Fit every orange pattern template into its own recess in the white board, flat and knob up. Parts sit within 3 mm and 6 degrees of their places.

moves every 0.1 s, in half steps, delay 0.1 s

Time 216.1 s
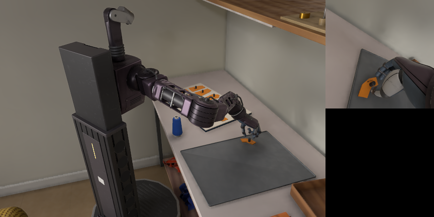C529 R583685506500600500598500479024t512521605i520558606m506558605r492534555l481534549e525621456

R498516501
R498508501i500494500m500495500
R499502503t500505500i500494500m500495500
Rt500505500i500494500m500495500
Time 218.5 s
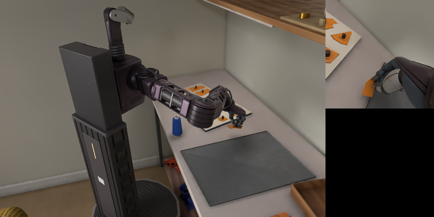C529 R570679523500600499596500527004t512531604i520546605m505548605r492535549l482535544e524621455

R460500553501458502500
R462500552501458502500
R462498552500458500500
R462500552500458500500
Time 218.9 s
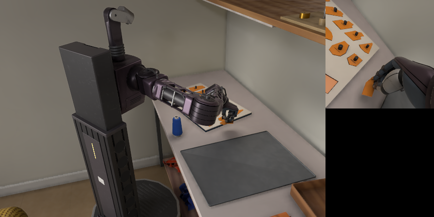C529 R563679533500600500584500554004t512531604i520546605m505548605r492535548l482535544e526620457

R463500554500458500500
R463500554500460500500
R462500552500458500500
R460500553501458502500
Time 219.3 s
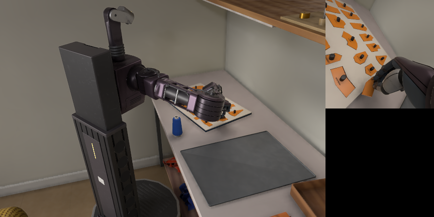C529 R556679544501600499566500575004t512531604i520546605m505548605r492535548l482535544e531619461

R462498552503458501500
R462498552502460499500
R462500552500458500500
R460500553500458500500
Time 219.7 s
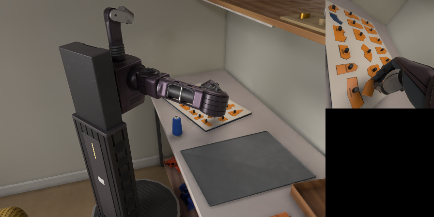C529 R548679554501600500542499591004t512531604i520546605m505548605r492535548l482535544e537618467

R462500552500458500500
R460500553500458500500
R462500552500458500500
R462498552501458502500e534486559
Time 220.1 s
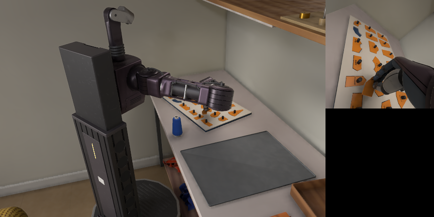C529 R541679564501600500515500599004t512531604i520546606m505548605r492535548l482535544e543618476

R462498552501460502500e530484564
R462498552500460500500e529486565
R461500550500458500500
R462500552500458500500
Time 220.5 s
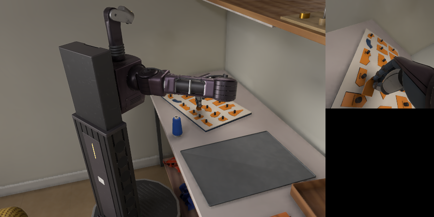C529 R534679574500600500487500599004t512531604i520546606m505548605r492535548l482535544e549616488

R462500552500458500500
R460500553502458499500
R461500550502458499500
R461500550500460500500
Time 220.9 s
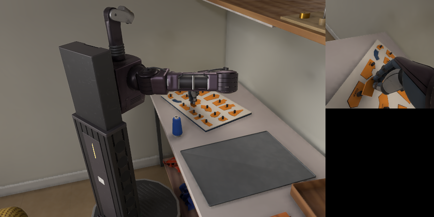C529 R526679584500600500459500591004t512531604i520546606m505548605r492535548l482535544e553615503

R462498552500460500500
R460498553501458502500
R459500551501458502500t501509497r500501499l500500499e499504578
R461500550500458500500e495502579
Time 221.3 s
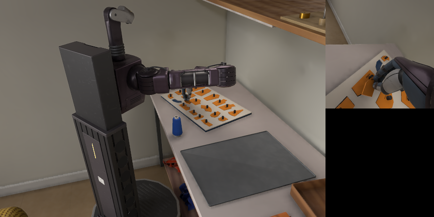C529 R519679594500600501435499576004t512531604i520546605m505548605r492535548l482535544e555616518

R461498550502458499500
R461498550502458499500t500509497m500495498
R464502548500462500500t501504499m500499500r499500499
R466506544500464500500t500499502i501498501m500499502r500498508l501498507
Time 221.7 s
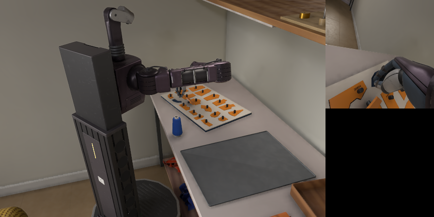C529 R512679604499600501416499555000t512536603i519543605m505545603r492536548l482535543e553617533

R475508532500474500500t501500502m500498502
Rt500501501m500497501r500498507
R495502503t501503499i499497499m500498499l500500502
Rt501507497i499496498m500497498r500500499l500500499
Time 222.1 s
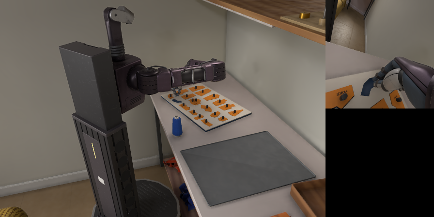C529 R507680611499600500408499538000t512535605i520543606m505544606r492534555l482533549e550621543

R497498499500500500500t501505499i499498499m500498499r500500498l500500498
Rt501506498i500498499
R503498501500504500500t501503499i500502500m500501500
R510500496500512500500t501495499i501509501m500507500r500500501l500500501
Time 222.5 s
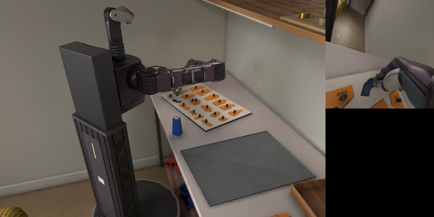C529 R507680611499600500408499538000t512535605i519540605m505543605r492534554l482533548e550621543

R517500494500522500500t501488500i501515501m500513500r500500502
R525500491499530498500t501486500i501514500m500513500
R531498493499536498500i500511499l500500501
R534498491499540498500t500495500
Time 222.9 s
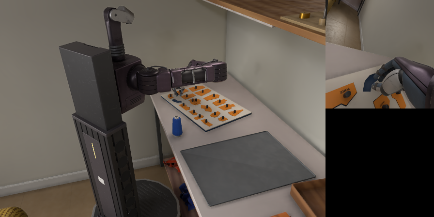C529 R510680610499600500413499550014t513526604i520552606m505554605r492534555l482533549e551620539

R534500491500540500500i499503500
R537500491500542500500e509478466
R537498491500542500500
R536498489499542498500
